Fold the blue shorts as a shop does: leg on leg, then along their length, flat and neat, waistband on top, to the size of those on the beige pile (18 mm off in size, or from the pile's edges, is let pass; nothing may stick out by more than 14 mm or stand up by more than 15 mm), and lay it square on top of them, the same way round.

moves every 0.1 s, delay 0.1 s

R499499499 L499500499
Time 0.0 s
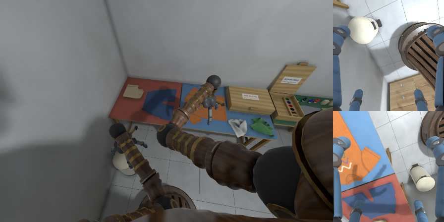C554 R569704396500600500403500477195t500390679i609500679m500609679r391500679e502643316 L438724329500600500597500523195t500610679i610500679m500390679r390500679e499658244

B502499500
B506498500
R500499499 L500499499 B511496501
R500500500 B516494502
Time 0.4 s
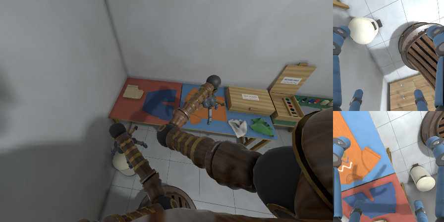C554 R569704397500600500403500477195t500390679i609500679m500609679r391500679e502643317 L438724330500600500597500523195t500610679i610500679m500390679r390500679e499658245

B522492502
B528491502
B532489502
B536488503
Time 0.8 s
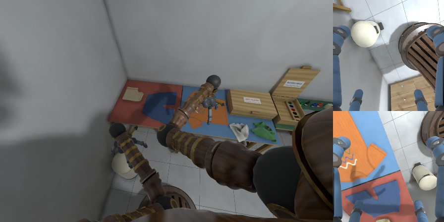C554 R569704397500600500403500477195t500390679i609500679m500609679r391500679e502643315 L438724330500600500597500523195t500610679i610500679m500390679r390500679e498658243

B539486503
B543485504
B545484504
B547484504
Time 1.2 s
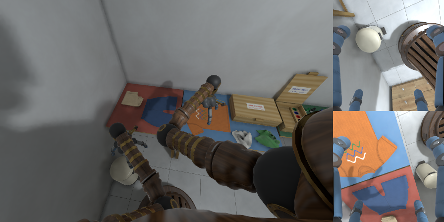C554 R569704397500600500403500477195t500390679i609500679m500609679r391500679e502643314 L438724329500600500597500523195t500610679i610500679m500390679r390500679e498658242

B549483504
B550483504
B550483504
B549483504
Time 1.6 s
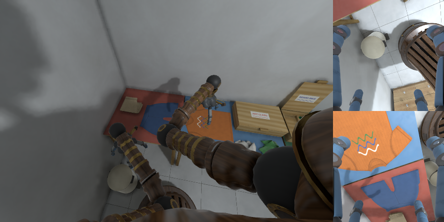C554 R569704396500600500403500477195t500390679i609500679m500609679r391500679e502643313 L438724329500600500597500523195t500610679i610500679m500390679r390500679e498658241

B548483504
B547484504
B545485503
B542485503
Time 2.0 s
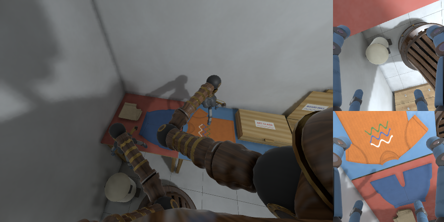C554 R569704396500600500403500477195t500390679i609500679m500609679r391500679e502643313 L438724329500600500597500523195t500610679i610500679m500390679r390500679e498658241

B538486503
B534488503
B530490502
B525491502
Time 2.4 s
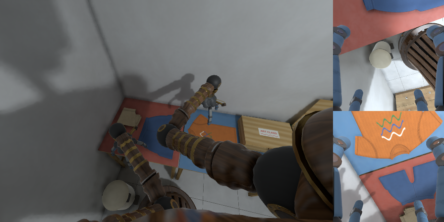C555 R569704395500600500403500477195t500390679i609500679m500609679r391500679e502643313 L438724328500600500597500523195t500610679i610500679m500390679r390500679e498658241

B520493502
B515495502
B509497501
B504499500
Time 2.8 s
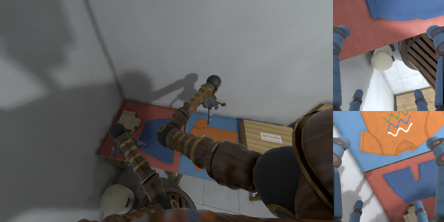C555 R569704395500600500403500477195t500390679i609500679m500609679r391500679e502643315 L438724328500600500597500523195t500610679i610500679m500390679r390500679e499658242

hold
hold
hold
hold
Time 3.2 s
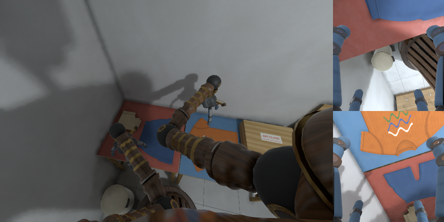C554 R569704396500600500403500477195t500390679i609500679m500609679r391500679e502643316 L438723329500600500597500523195t500610679i610500679m500390679r390500679e499658244

hold
Lt500499499i495500500m500505500r487500493
Lt500475507i482500505m500518505r486500493
Lt500472508i482500505m500518505r486500493
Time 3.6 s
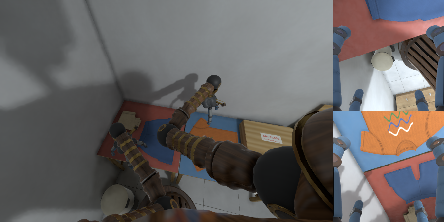C555 R569704396500600500403500477195t500390679i609500679m500609679r391500679e502643316 L438724329500600500597500523194t500608679i606500679m500394679r384500676e499658244

Lt500472506i482500504m500518504r486500492
Lt500471503i482500503m500518503r488500492
Lt500471501i482500502m500518502r490500493
Lt500475499i482500501m500518501r492500493
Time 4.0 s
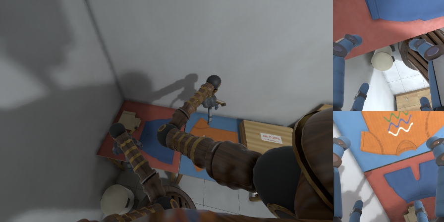C554 R569704396500600500403500477195t500390679i609500679m500609679r391500679e502643316 L438724329500600500597500523131t500568688i583500685m500417685r368500666e499658244

Lt500484498i482500500m500518500r495500496
Lt500490497i482500499m500518499
Lt500493497i482500498m500518498
Lt500492496i482500498m500518498
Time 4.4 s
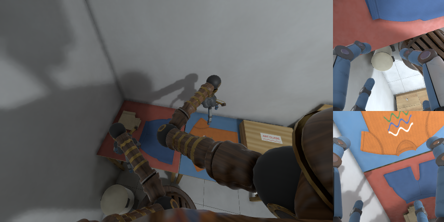C554 R569704396500600500403500477195t500390679i609500679m500609679r391500679e502643316 L438724329500600500597500523086t500545685i560500685m500440685r361500661e499658244

Lt500491495i483500497m500517497
Lt500493496i483500496m500516496
Li483500495m500512496
L499499498i483500494
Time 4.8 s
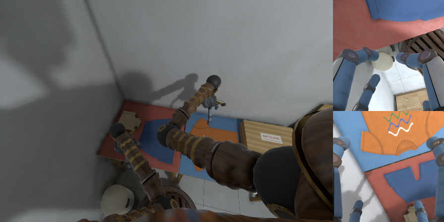C554 R569704396500600500403500477195t500390679i609500679m500609679r391500679e502643316 L438724329500600500597500523055t500535679i539500681m500460681r361500661e499658244

L499499497i484500494
Li484500493
Li485500492
Li485500491
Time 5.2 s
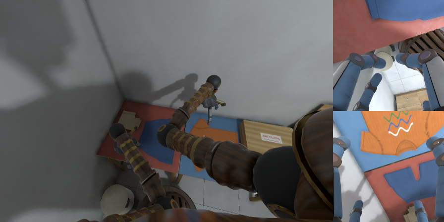C554 R569704396500600500403500477195t500390679i609500679m500609679r391500679e502643316 L438723329500600500597500523050t500535679i519500673m500465679r361500661e499658244

Li486500491
Li487500490
Li487500490
L499500500501501500500i488500489
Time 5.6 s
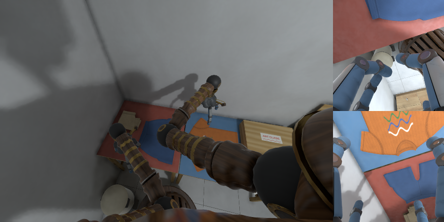C554 R569704396500600500403500477195t500390679i609500679m500609679r391500679e502643316 L438723329500600500597500523050t500535679i502500661m500465679r361500661e499658244

L498500501501503500500i488500489
L497500502501504500500i489500488e491505499
L497500503501504501500i490500488e490507498
L497500504502505501500i490500487
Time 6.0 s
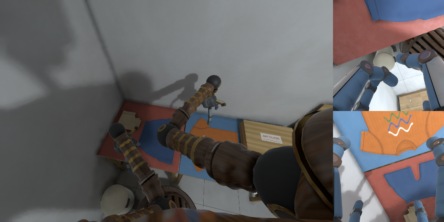C554 R569704396500600500403500477195t500390679i609500679m500609679r391500679e502643316 L437724330499600501598500519050t500535679i487500648m500465679r361500661e497659243

L497500504502506500500i491500487e488508498
L497500505502506500500i492500487e485509496
L496500506503508501500i493500487e484509496
L496500507503509501500i496500489e482510496
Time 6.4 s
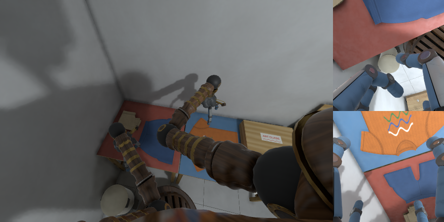C554 R569704396500600500403500477195t500390679i609500679m500609679r391500679e502643316 L436724333498600504600501510050t500535679i476500632m500465679r361500661e492662241

L496499508503509501500i498500491e480510496
L497499509503510501500i499500493e479510496
L497499509503511501500i500500494e477511496
L497499509504512501500i500500494e475511496
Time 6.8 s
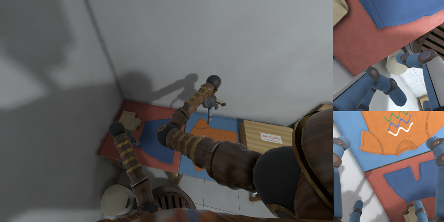C554 R569704396500600500403500477195t500390679i609500679m500609679r391500679e502643316 L435724337497600508600503495050t500535679i473500620m500465679r361500661e484666239

L498499510504513500500i501500495e473511496
L498499510503514501500i501500496e471510498
L498498510503515501500e470510498
L499497510503515501500e468509499
